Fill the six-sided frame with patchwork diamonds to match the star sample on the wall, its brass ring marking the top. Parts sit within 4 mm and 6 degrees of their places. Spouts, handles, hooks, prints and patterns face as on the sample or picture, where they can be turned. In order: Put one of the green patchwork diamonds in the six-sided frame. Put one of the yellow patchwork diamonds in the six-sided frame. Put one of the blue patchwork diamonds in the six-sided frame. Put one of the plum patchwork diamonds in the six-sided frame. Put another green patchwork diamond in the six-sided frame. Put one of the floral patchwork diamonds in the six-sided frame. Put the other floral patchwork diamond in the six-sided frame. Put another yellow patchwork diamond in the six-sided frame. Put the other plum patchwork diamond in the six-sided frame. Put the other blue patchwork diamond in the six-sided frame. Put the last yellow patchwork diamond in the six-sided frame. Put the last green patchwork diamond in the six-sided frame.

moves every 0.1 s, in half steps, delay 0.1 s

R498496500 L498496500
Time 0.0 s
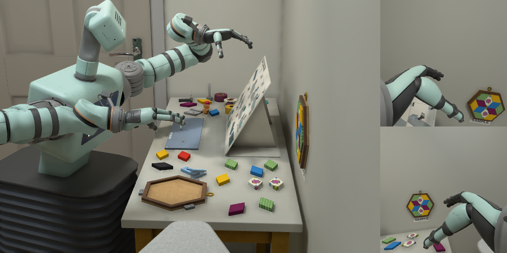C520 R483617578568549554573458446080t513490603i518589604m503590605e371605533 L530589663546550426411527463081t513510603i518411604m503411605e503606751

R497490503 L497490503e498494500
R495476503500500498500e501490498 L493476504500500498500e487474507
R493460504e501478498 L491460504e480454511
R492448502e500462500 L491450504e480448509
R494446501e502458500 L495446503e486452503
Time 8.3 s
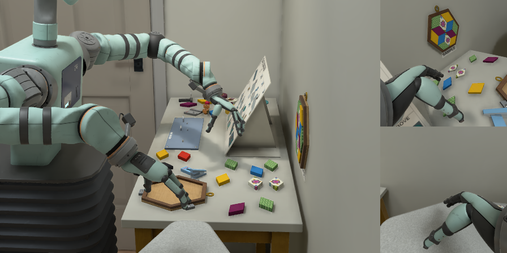C520 R487628499525591534581500442080t513490603i518589604m503590605e383583487 L521648647488590459404500529081t513510603i517411604m503414605e463598733

Li496500500m501544466
Lm501526463
Lm500508479
Lm501502491
Lm500501496
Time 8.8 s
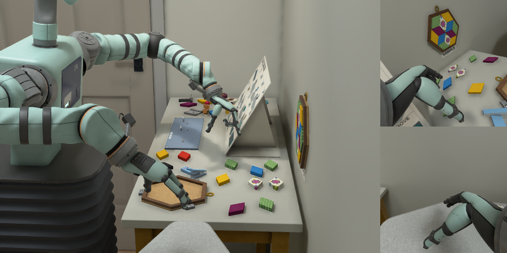C520 R487628499525591534581500442080t513490603i518589604m503590605e383583487 L521648647488590459404500529061t513510603i513412604m505463566e463598733

hold
L498496500e498522499
Le491550498
Le488566495
Le487572491
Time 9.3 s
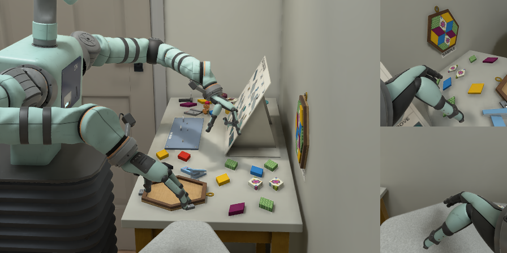C520 R487627499525591534581500442080t513490603i518589604m503590605e383583487 L521648647488590459404500530060t513511603i513412604m505464563e462603733

Le486576485
Le487576479
Le488568474
hold
Le498514492
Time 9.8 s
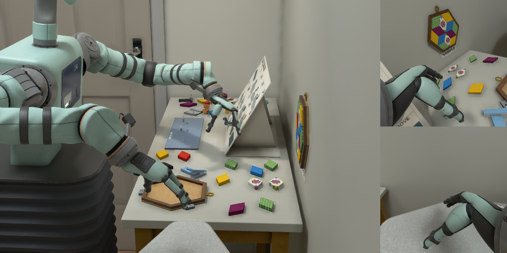C520 R487627499525591534581500442080t513490603i518589604m503590605e383583487 L521648647487590459404500530060t513511603i513412604m505464563e458623729

hold
hold
hold
L499502502t500495501i500505501
L499506504t500491500i500510496
L501512504t500489496i500512491
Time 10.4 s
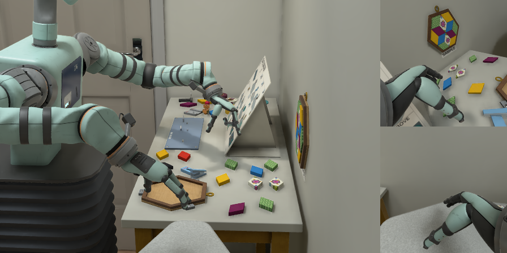C520 R487628499525591534581500442080t513490603i518589604m503590605e383583487 L521648647488590459404500530058t513509604i513414605m505464563e457625728

L501520504t500487489i500509488
L501524504500498500500t501488491i500505494
L501526506t500489498i500508500m501500498
L503528505t500500496i500502496m501500500
L503530505t500500497i500500499
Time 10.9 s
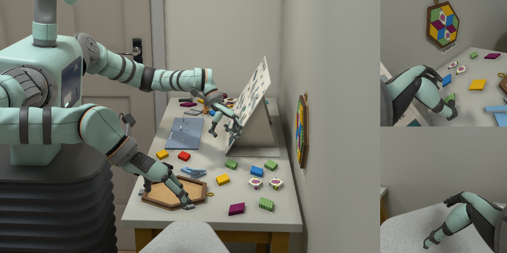C520 R487628499525591534581500442080t513490603i518589604m503590605e383583487 L522655648488590459404500529031t513490596i513430596m505464562e456628727

L502528508t500493498i501507499m500500499
L501528506t500501498i500499498m499500500
L503528505500498500500t500497499i500502499
L503526505t500492497i501507496m500500498
L501524506t499503498i499497498m500500501
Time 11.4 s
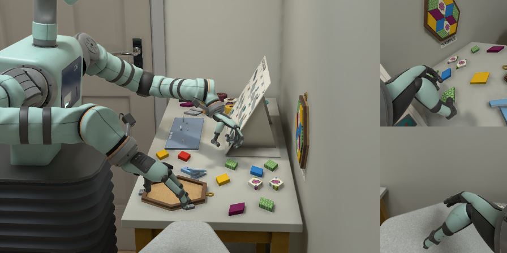C520 R487628499525591534581500442080t513490603i518589604m503590605e383583487 L523664649488590459404500528027t513488592i513433593m505464562e454632726

L501520506
L501514504i499493500
L499506502t500503500
L499500502
L499498502
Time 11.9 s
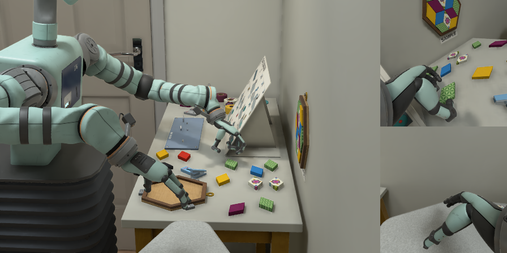C520 R487628499525591534581500442080t513490603i518589604m503590605e383583487 L524669650488590459404500528031t513491591i513431591m505464563e453634725

hold
hold
L507514494
L516530488502502500500
L512530491
L504522499
